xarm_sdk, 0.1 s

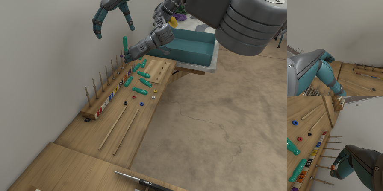R 411 -216 175, 35 -67 -65, 89 46 1, 7, tips 15 31 124, 16 61 126, 7 44 68, -10 41 60. L 514 -7 422, 0 0 -100, -100 0 0, 96, tips 15 12 123, 21 -106 124, 4 -106 125, -13 -107 122. Base. Camera 669 602 667, -30 -70 -65, -92 39 0
right.set_servo_cartesian([410.6, -216.0, 174.5, 179.2, 49.6, 116.7])
right.set_gripper_position(59)
right.move_thumb(14.9, 30.9, 124.3)
right.move_index(15.9, 60.7, 125.9)
right.move_middle(6.8, 44.3, 67.8)
right.move_ring(-9.6, 41.2, 59.8)
left.set_servo_cartesian([514.3, -6.8, 421.8, -180.0, -0.1, -90.0])
left.set_gripper_position(850)
left.move_thumb(15.1, 12.0, 123.1)
left.move_index(21.1, -105.7, 124.2)
left.move_middle(4.0, -106.3, 125.3)
left.move_ring(-12.5, -106.9, 121.6)
base.move(0.0, 0.0, 0.0)

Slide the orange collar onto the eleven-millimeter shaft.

right.set_servo_cartesian([430.5, -278.9, 185.8, 179.2, 49.5, 119.5])
right.set_gripper_position(0)
right.move_thumb(15.8, 36.7, 122.5)
right.move_index(16.4, 54.9, 124.4)
right.move_middle(6.7, 44.2, 67.2)
right.move_ring(-9.6, 41.0, 60.0)
left.set_servo_cartesian([514.5, -6.8, 421.8, -180.0, 0.0, -90.0])
base.move(0.2, 0.1, 0.0)
